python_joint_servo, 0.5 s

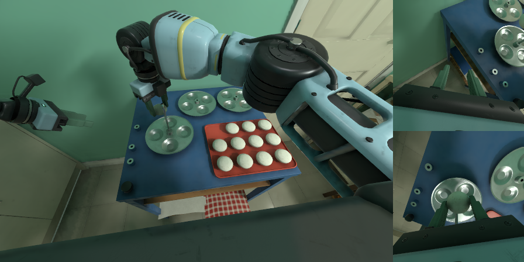R joints 129 -9 -96 51 -79 89 -166, 575 79 923, 0 -1 -100, 71 -70 1, 51. L joints 120 73 -91 106 98 -52 -15, 561 337 909, 43 -42 -80, -70 -72 0, 42. Torso joints 356. Base. Camera 205 -9 1249, 60 -8 -79, -13 -99 0
right.servo_j([2.249, -0.157, -1.684, 0.895, -1.382, 1.559, -2.889])
right.gripper.move(0.051)
left.servo_j([2.093, 1.282, -1.590, 1.846, 1.714, -0.915, -0.266])
left.gripper.move(0.042)
torso.move(0.356)
base.move(0.000, 0.000, 0.000)

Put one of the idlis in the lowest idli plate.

right.servo_j([2.198, -0.176, -1.709, 1.047, -1.417, 1.487, -2.722])
right.gripper.move(0.048)
